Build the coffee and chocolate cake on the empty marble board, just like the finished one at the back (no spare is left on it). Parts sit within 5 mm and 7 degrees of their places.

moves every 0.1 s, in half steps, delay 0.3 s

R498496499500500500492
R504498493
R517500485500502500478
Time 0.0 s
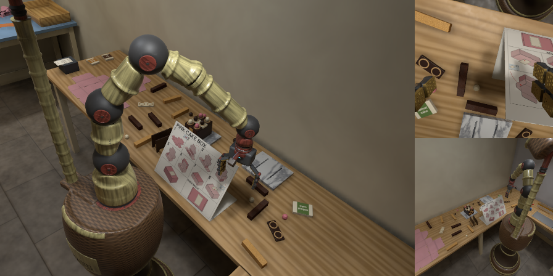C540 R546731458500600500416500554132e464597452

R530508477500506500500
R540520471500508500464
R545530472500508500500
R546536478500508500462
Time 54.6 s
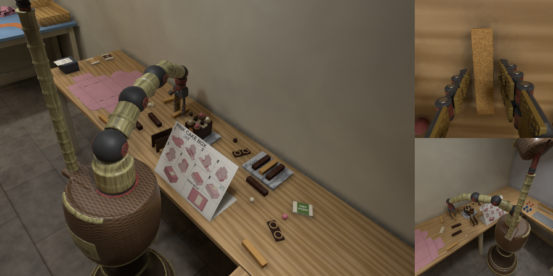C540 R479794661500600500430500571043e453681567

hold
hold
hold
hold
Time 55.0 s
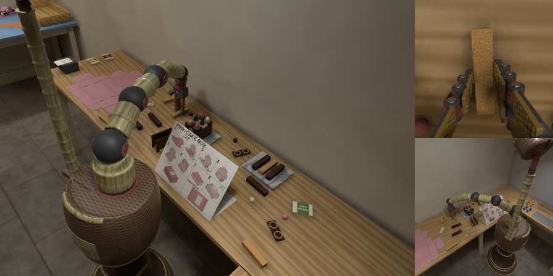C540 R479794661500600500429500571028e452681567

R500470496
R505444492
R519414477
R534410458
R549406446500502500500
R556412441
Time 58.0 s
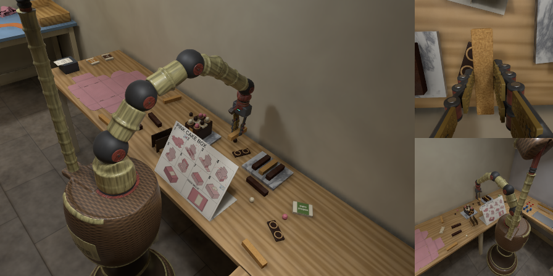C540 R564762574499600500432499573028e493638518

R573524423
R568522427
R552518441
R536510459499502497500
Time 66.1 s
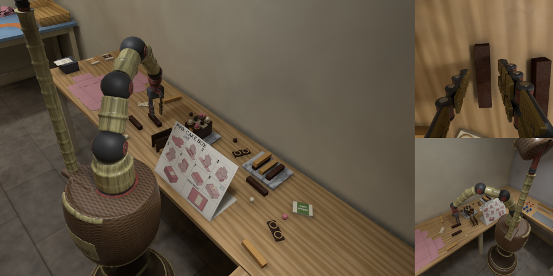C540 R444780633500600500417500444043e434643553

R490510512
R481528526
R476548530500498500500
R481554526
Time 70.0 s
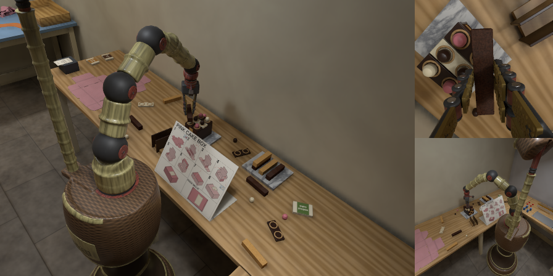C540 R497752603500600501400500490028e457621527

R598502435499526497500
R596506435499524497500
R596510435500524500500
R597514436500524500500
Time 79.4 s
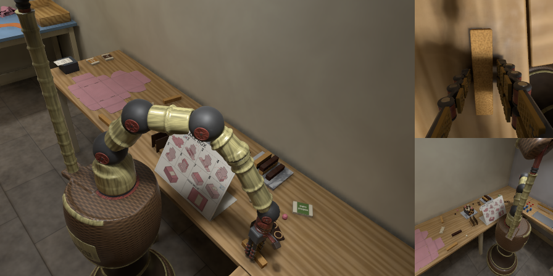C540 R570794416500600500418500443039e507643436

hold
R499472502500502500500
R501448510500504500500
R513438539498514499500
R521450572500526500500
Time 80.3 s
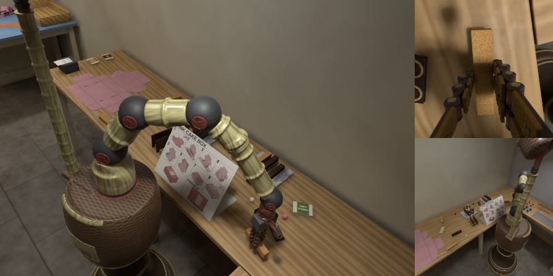C540 R573784426500600500411500454027e505637441

R532484606501540498500
R532484606503540499500
R534486607502540501500
R535486605500540500500
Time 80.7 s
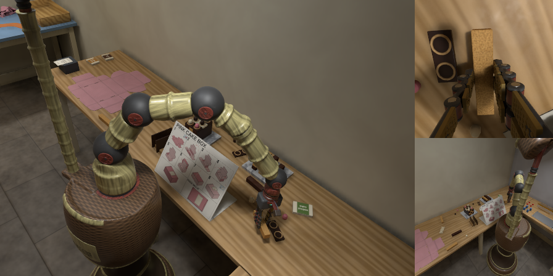C540 R580782445500600499403500477027e507636453

R535484605501538498500
R532486606501538498500
R532484606501540498500
R532484606501540498500
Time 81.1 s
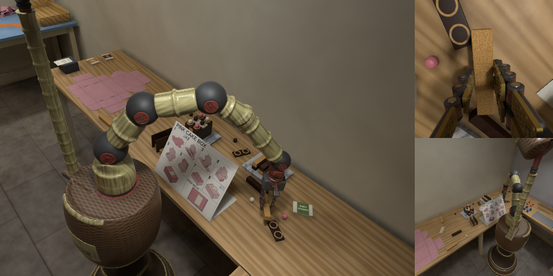C540 R588779469499600499400500508027e510638465

R535484605501540498500
R535484605501540498500
R532486606502540501500
R532486606503540499500
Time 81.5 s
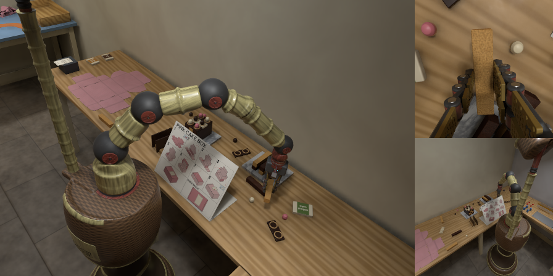C540 R594777488500600499405500532027e513642476

R532486603501538498500
R529486596501536498500
R523490576501528498500
R516494553501520498500
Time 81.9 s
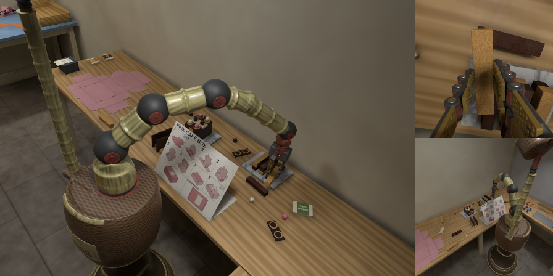C540 R603774513499600500420500559027e516649487

R506496528501512498500
hold
R498494499
hold
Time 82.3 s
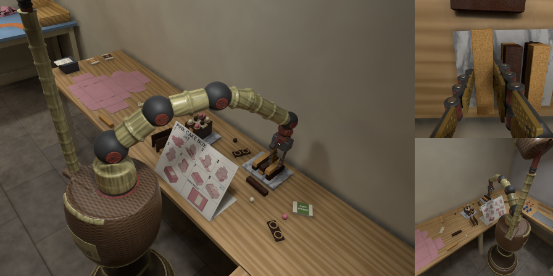C540 R608773527500600499432500573027e518657496

hold
hold
hold
hold
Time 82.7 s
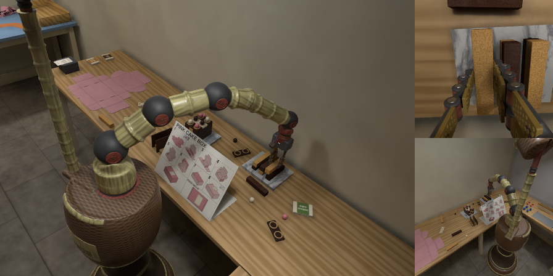C540 R608773528500600500433500574027e518657496

R508506510
R518518521
R519532522
R514534516
R505530508
R499518502501500498504
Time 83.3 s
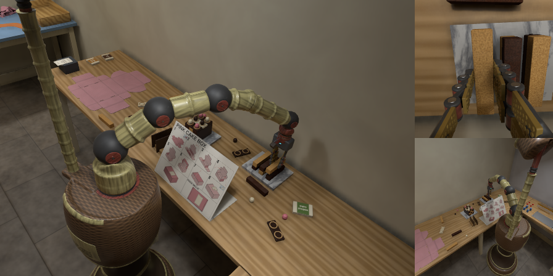C540 R609774529500600500433500574027e520661497

R497508498
hold
hold
hold
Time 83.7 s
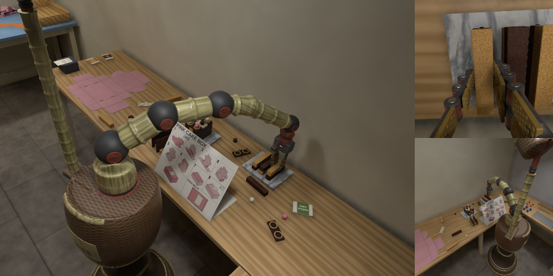C540 R612782532500600500433500574027e522668499

R496496500
hold
hold
R493470500
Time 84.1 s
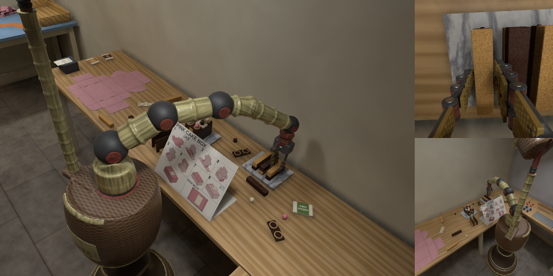C540 R613783532500600500433500574031e522669499

R486444503500498500500
R458430518500492500500
R423442532500484500503
R398458544500478500503
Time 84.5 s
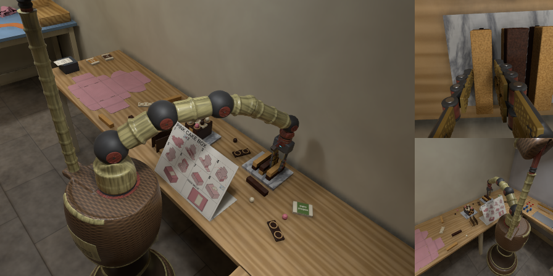C540 R612780532500600500433500574032e522668499

R392468550500476500500
R391476549499476502500
R392478547499478502500
R392476547499478502500
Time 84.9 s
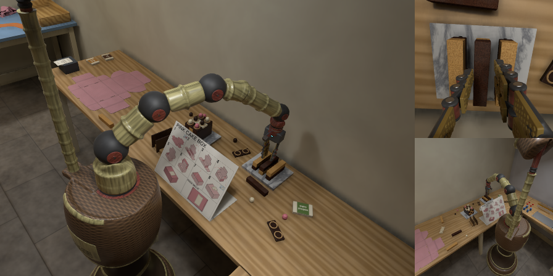C540 R597770539501600500424500566032e513651501

R391476549501476503500
R391474549501476503500
R389476548501476503500
R391474549500476500503
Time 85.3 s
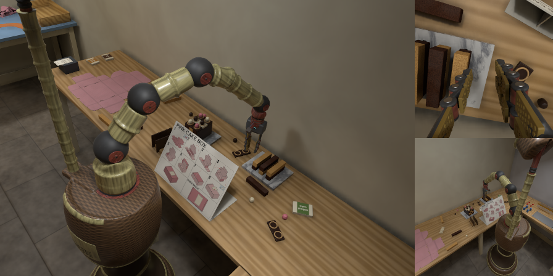C540 R576766549501600500415501553034e501638506

R391476549500476500500
R391476549501478503500
R392476547501478503504
R393476548501476503500
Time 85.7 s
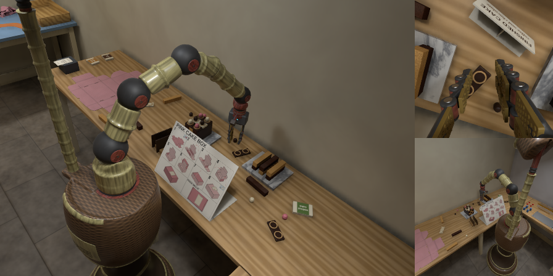C540 R554762559501600500407501537034e488628509

R392476547499476502500
R389478548499476502500
R391480549502478501500
R392486550502476501500
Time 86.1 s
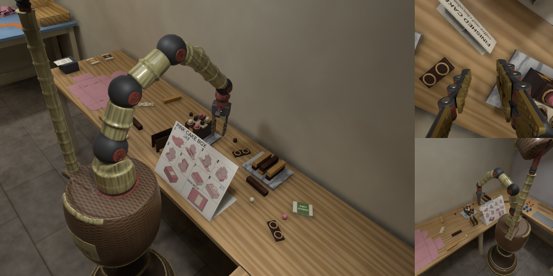C540 R535758568501600500403501524038e475621512

R393490548501476503503
R392494547501476503500
R392498547501476503500
R392500547502476501500
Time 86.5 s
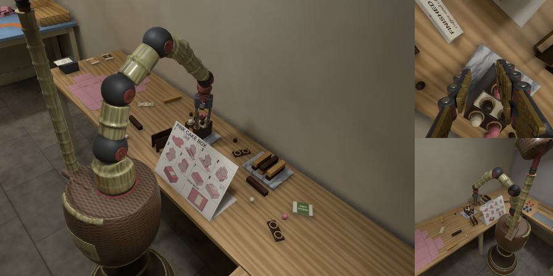C540 R510755580501600500400501505038e463616515

R393504548502476501504
R393510548501478503500
R395518547499478502500
R396526545499478502500
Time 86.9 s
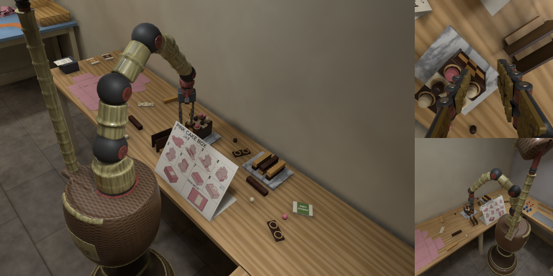C540 R488755590501600500401501489042e453615520

R398534544502476501500
R400536546503478502500
R399538543502478501500
R400536546501478503500
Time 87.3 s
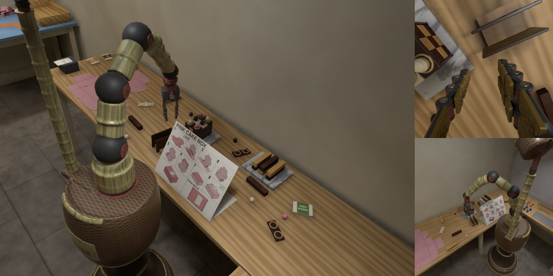C540 R466759600501600499404501473042e444618527

R400538546501476503500
R400538546502478501500
R398538544502478501500
R401536544502478501500
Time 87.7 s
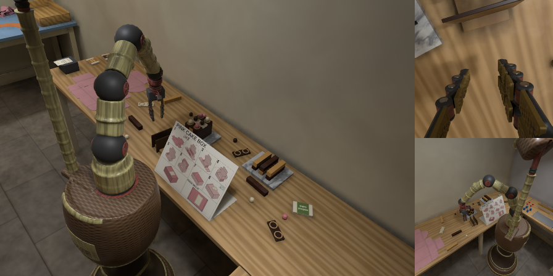C540 R446768610501600499409500458042e435623535

R408534541502480501500
R427528532503484502500
R447518523503488502500
R475506510
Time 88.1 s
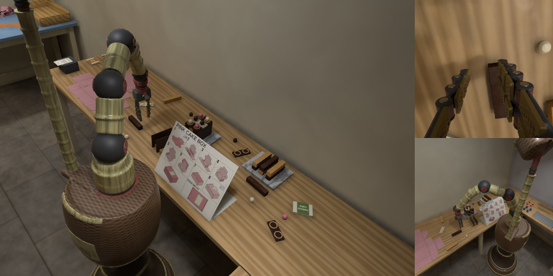C540 R425776619501600499417500444042e425632544

R492498502501498503500
hold
hold
hold
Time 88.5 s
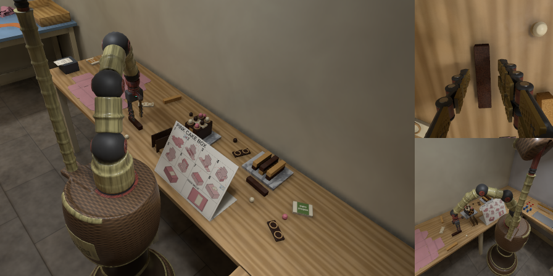C540 R416780624501600500421501439042e418637548

hold
hold
R504496498
hold
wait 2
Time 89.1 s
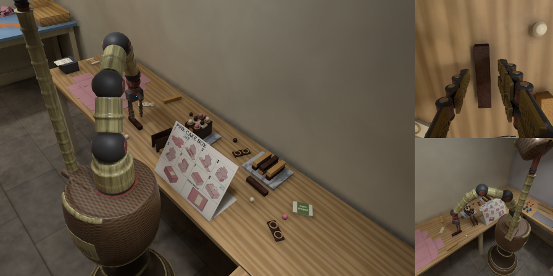C540 R416780624500600500421500439042e419637548

R489512510
R481528523501498498500
R476546530
R480552528
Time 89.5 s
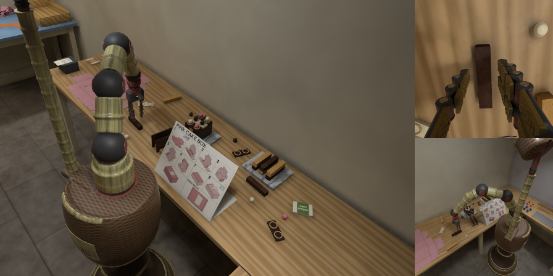C540 R416780624500600500421500439042e419637548

R488550511
R497536501
R500516496
hold
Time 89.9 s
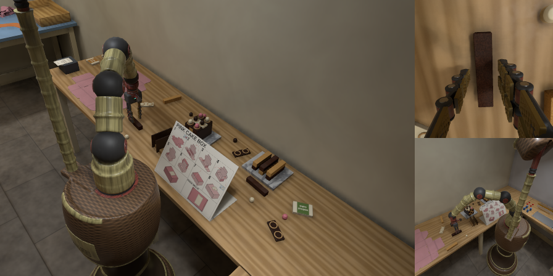C540 R413787629500600500421500438042e416646554

hold
R499496497500500500485
hold
hold
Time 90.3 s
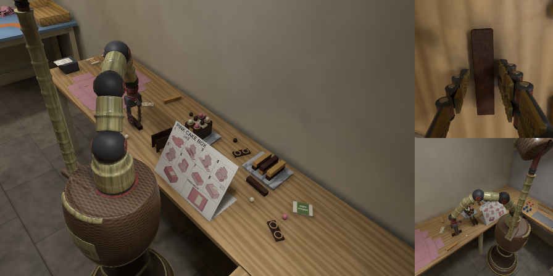C540 R412794630500600500421500438042e416649556

hold
hold
hold
hold
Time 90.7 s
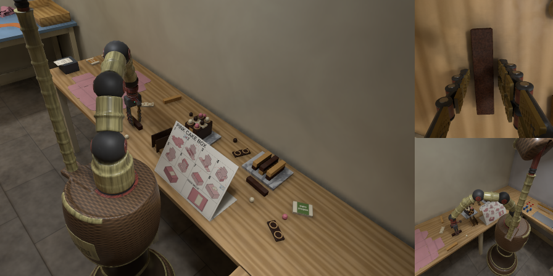C540 R411794630500600500421500438042e416650556

hold
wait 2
R503470495
R511444493500502500500
R537426483502508501500
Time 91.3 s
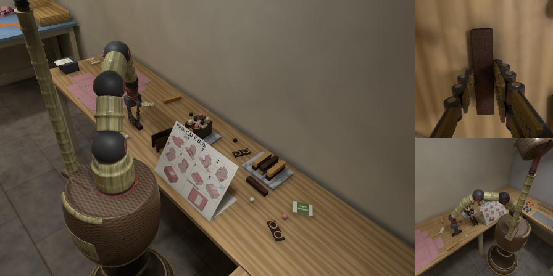C540 R412794630500600500421500438028e416650556

R566430464500516500500
R590436455500520500500
R597442452500522500500
R598448453497524501500
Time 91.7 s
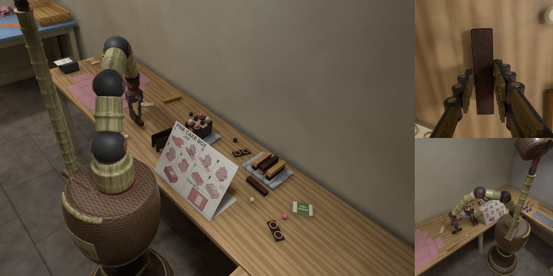C540 R414786629500600500420500440028e418643552

R598450453498524499500
R598450453498524499500
R598448451498524499500
R598448451498524499500
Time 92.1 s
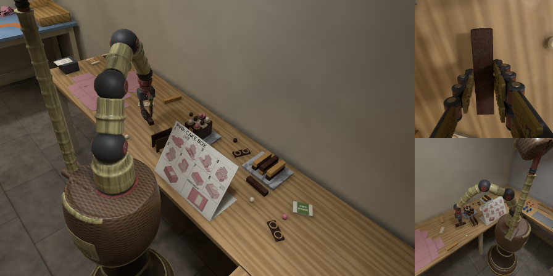C540 R433774620500600501412500452028e428632544

R599450452498524499500
R599450452500524500500
R599450452500524500500
R602452451498524499500
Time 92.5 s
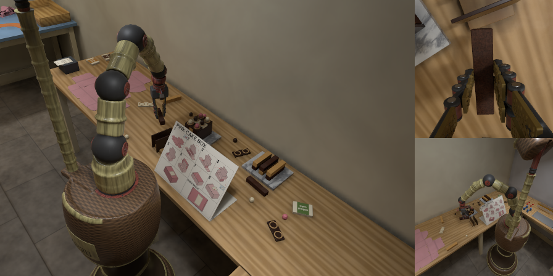C540 R455763610500600500405500469028e437623535

R602458451498524499500
R605472450499524497500
R606484449499526497500
R607494447498526499500
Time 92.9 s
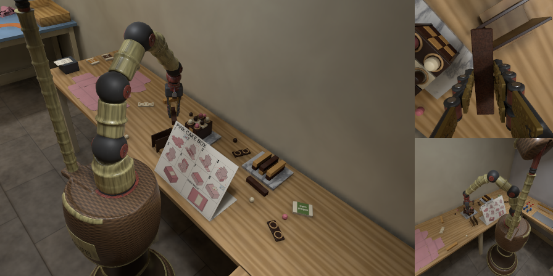C540 R475754600499600500401499486028e446617526

R609496448498526499500
R609498448498524499500
R609496448499526497500
R607500447501526498500
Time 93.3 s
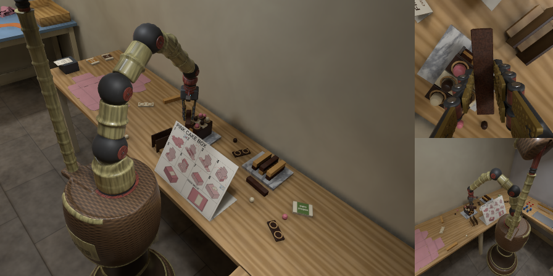C540 R496752590499600500400499504028e455616520

R607504447501526498500
R606510449498524499500
R606516449498524499500
R605518450499526497500
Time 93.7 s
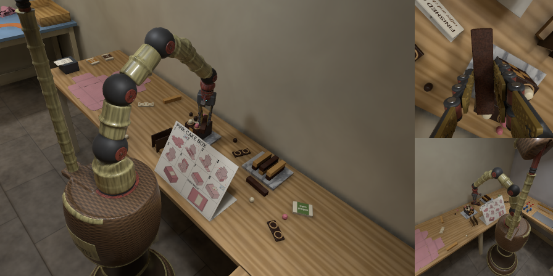C540 R518752580499600500402499521028e465617516

R604518448501526498500
R603516449501526498500
R603518449499524497500
R605518450499524497500
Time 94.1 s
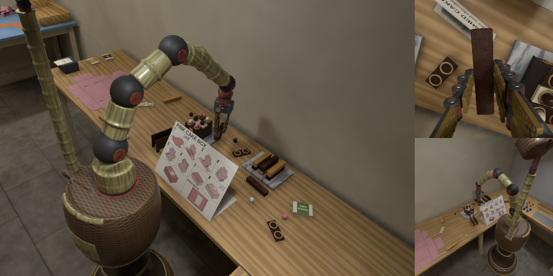C540 R540756570499600500408499538028e477622514

R603518449499526497500
R603516449499526497500
R602518451499524497500
R601516453501524498500
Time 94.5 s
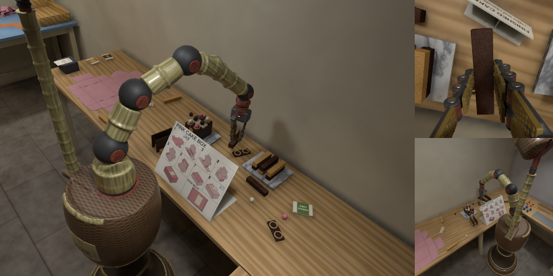C540 R562760560499600500416499554028e489630510

R593516455500524500500
R575510464499518497500
R552508474499512497500
R525500487499506497500
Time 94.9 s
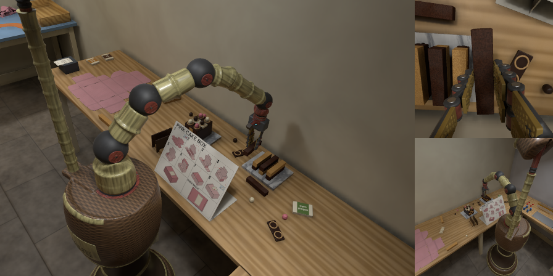C540 R580764551499600500425499566028e502640507

hold
hold
hold
hold
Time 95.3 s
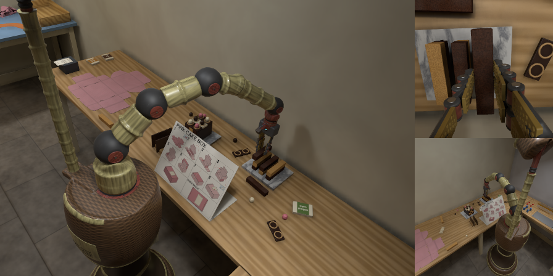C540 R593766545499600500432499573028e509647504

hold
hold
R494496501
hold
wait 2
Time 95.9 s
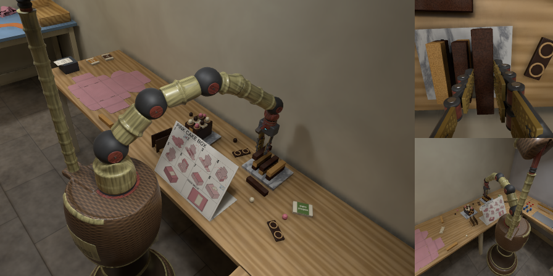C540 R593766545500600500432500573028e509647504

R508508510500502500500
R519520522
R521532523
R515534517
